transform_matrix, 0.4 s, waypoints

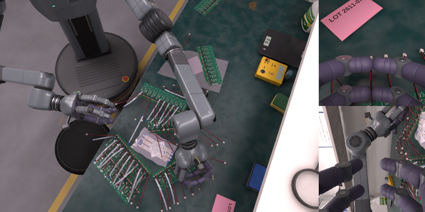R 687 51 178, 50 87 0, 0 -1 -100, 24, tips 22 -22 176, 22 21 176, -22 21 176, -22 -21 176. L 999 285 35, 64 2 -77, 3 -100 0, 0, tips 22 9 155, 22 -8 155, -22 -9 156, -22 8 156. Camera 1043 115 1006, -36 13 -92, 32 95 1
right matrix: 0.866 0.001 0.499 0.687 -0.499 -0.005 0.866 0.051 0.003 -1.000 -0.004 0.178; gripper: 0.024; thumb: 0.022 -0.022 0.176; index: 0.022 0.021 0.176; middle: -0.022 0.021 0.176; ring: -0.022 -0.021 0.176
left matrix: 0.768 0.028 0.640 0.999 0.022 -1.000 0.018 0.285 0.640 0.000 -0.768 0.035; gripper: 0.000; thumb: 0.022 0.009 0.155; index: 0.022 -0.008 0.155; middle: -0.022 -0.009 0.156; ring: -0.022 0.008 0.156

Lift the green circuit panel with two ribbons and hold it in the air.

right index: 0.022 0.022 0.176; middle: -0.022 0.022 0.176; ring: -0.022 -0.022 0.176
left matrix: 0.783 0.028 0.622 0.986 0.022 -1.000 0.017 0.280 0.622 0.000 -0.783 0.057; index: 0.022 -0.006 0.155; middle: -0.022 -0.008 0.155; ring: -0.022 0.006 0.154
